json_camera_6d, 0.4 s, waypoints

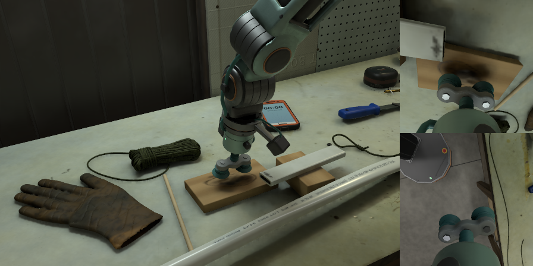R 700 -88 527, -3 87 49, -45 -45 77, 40. L 61 70 739, -8 78 61, -91 19 -37, 40. Camera 1353, -6 -88 -46
{"right": {"position": [0.700, -0.088, 0.527], "rotation": [-0.895, 0.198, -0.401, -0.446, -0.450, 0.773], "gripper": 0.040}, "left": {"position": [0.061, 0.070, 0.739], "rotation": [0.407, 0.590, -0.697, -0.909, 0.191, -0.369], "gripper": 0.040}}

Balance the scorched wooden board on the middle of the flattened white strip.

{"right": {"position": [0.700, -0.088, 0.527], "rotation": [-0.895, 0.198, -0.401, -0.446, -0.450, 0.773], "gripper": 0.040}, "left": {"position": [0.059, 0.091, 0.759], "rotation": [0.413, 0.555, -0.722, -0.909, 0.200, -0.366], "gripper": 0.000}}
